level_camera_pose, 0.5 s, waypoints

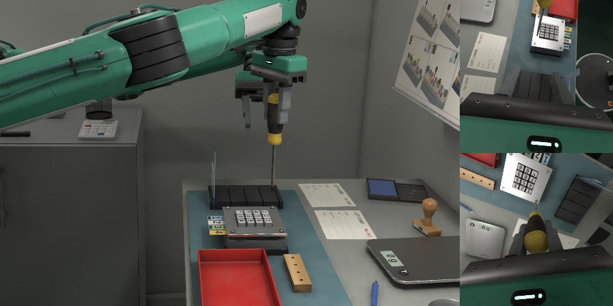R 99 308 1192, 0 100 0, -60 0 80, 29. L 82 363 1342, 6 71 -70, -100 0 -8, 52. Base. Camera 559, 1 31 95, 100 -3 0
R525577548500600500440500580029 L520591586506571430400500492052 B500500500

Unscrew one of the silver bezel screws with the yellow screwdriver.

R525580548500600499441501581019 L521591586
